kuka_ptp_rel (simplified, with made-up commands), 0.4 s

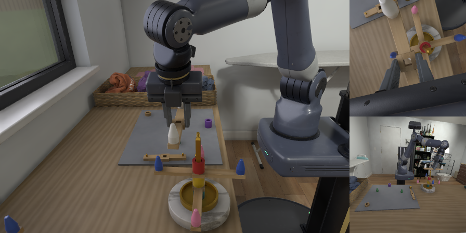R joints -40 37 61 -11 92 -45, 456 283 270, -1 -26 -97, -100 7 0, 31. Torso joints 479. Camera 422 775 524, 8 -89 -44, -100 -6 -5

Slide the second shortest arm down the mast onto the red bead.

PTP_REL {A1 -3.22, A2 1.49, A3 -1.73, A4 0.48, A5 0.94, A6 3.61}
GRIP(19.7)
